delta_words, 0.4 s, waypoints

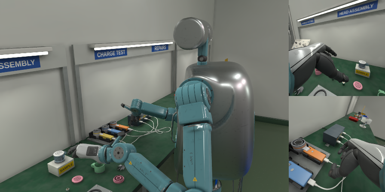R -93 574 1379, -38 90 19, 49 2 87, 25, tips 16 19 107, 16 74 108, 6 43 74. L -257 450 764, -46 62 64, 89 39 26, 57, tips 15 3 125, 15 -96 125, 7 -44 74. Base. Camera 656, -1 26 96, 100 2 0

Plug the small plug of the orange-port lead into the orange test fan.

R right 3 up 36 near 12 tipaway 7 ccw 16 tipleft 2 open 10t499493505i499506502m500500500 L right 0 close 1t500500500i500500500m500500500 B500499500
